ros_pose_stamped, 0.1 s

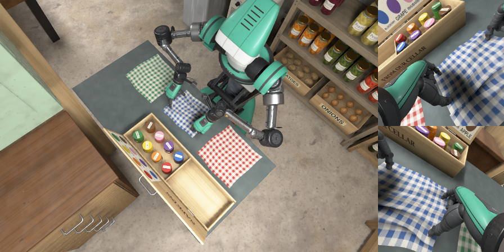R 487 -96 19, -10 15 -98, 99 -2 -11, 66, tips 15 -12 123, 15 94 127, 6 43 74, -10 40 66, -21 39 59. L 498 100 21, -16 -13 -98, -98 13 15, 47, tips 15 -2 124, 15 -85 126, 6 -43 75, -10 -40 66, -21 -39 60. Base. Camera 922 387 1264, -29 -24 -93, -73 68 5
right_pose: {position: {x: 0.4874, y: -0.0963, z: 0.0195}, orientation: {x: -0.714, y: -0.694, z: -0.015, w: 0.089}}
right_gripper: {position: 0.0658}
right_thumb: {thumb_x: 0.0151, thumb_y: -0.0121, thumb_z: 0.1228}
right_index: {index_x: 0.0154, index_y: 0.0940, index_z: 0.1265}
right_middle: {middle_x: 0.0064, middle_y: 0.0435, middle_z: 0.0743}
right_ring: {ring_x: -0.0095, ring_y: 0.0402, ring_z: 0.0661}
right_little: {little_x: -0.0213, little_y: 0.0390, little_z: 0.0594}
left_pose: {position: {x: 0.4985, y: 0.1001, z: 0.0205}, orientation: {x: 0.660, y: -0.744, z: -0.007, w: 0.105}}
left_gripper: {position: 0.0468}
left_thumb: {thumb_x: 0.0146, thumb_y: -0.0023, thumb_z: 0.1244}
left_index: {index_x: 0.0154, index_y: -0.0850, index_z: 0.1258}
left_middle: {middle_x: 0.0058, middle_y: -0.0431, middle_z: 0.0746}
left_ring: {ring_x: -0.0098, ring_y: -0.0402, ring_z: 0.0659}
left_little: {little_x: -0.0214, little_y: -0.0390, little_z: 0.0596}
base: {forward: 0.0000, left: 0.0000, turn_left: 0.000}

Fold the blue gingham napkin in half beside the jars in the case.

right_pose: {position: {x: 0.4937, y: -0.0964, z: 0.0161}, orientation: {x: -0.714, y: -0.693, z: -0.009, w: 0.095}}
right_gripper: {position: 0.0650}
right_thumb: {thumb_x: 0.0152, thumb_y: -0.0121, thumb_z: 0.1229}
right_index: {index_x: 0.0155, index_y: 0.0923, index_z: 0.1268}
right_middle: {middle_x: 0.0064, middle_y: 0.0435, middle_z: 0.0744}
right_ring: {ring_x: -0.0096, ring_y: 0.0396, ring_z: 0.0660}
right_little: {little_x: -0.0210, little_y: 0.0389, little_z: 0.0588}
left_pose: {position: {x: 0.5078, y: 0.1004, z: 0.0182}, orientation: {x: 0.660, y: -0.743, z: -0.011, w: 0.107}}
left_gripper: {position: 0.0520}
left_index: {index_x: 0.0144, index_y: -0.0960, index_z: 0.1258}
left_middle: {middle_x: 0.0057, middle_y: -0.0436, middle_z: 0.0738}
left_ring: {ring_x: -0.0099, ring_y: -0.0407, ring_z: 0.0651}
left_little: {little_x: -0.0210, little_y: -0.0390, little_z: 0.0588}
base: {forward: 0.0002, left: 0.0000, turn_left: 0.000}
